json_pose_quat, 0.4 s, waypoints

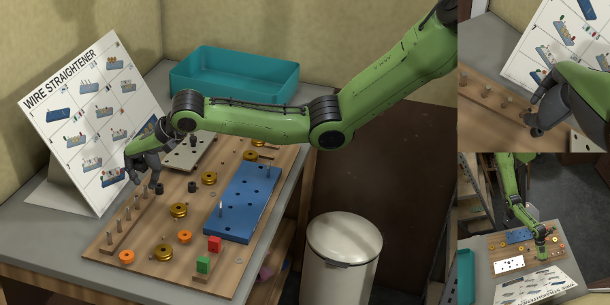R 638 -353 66, 0 0 -100, 86 -51 0, 10, tips 15 29 124, 15 64 125, 6 44 75, -10 40 67. Base. Camera 621 657 808, -14 -82 -55, -99 15 2
{"arm": {"position": [0.638, -0.353, 0.066], "rotation": [0.000, 0.868, 0.496, 0.000], "gripper": 0.010, "thumb": [0.015, 0.029, 0.124], "index": [0.015, 0.064, 0.125], "middle": [0.006, 0.044, 0.075], "ring": [-0.010, 0.040, 0.067]}, "base": [0.000, 0.000, 0.000]}

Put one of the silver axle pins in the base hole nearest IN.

{"arm": {"position": [0.637, -0.353, 0.050], "rotation": [-0.001, 0.866, 0.500, 0.000], "index": [0.015, 0.065, 0.125]}, "base": [0.000, 0.000, 0.001]}
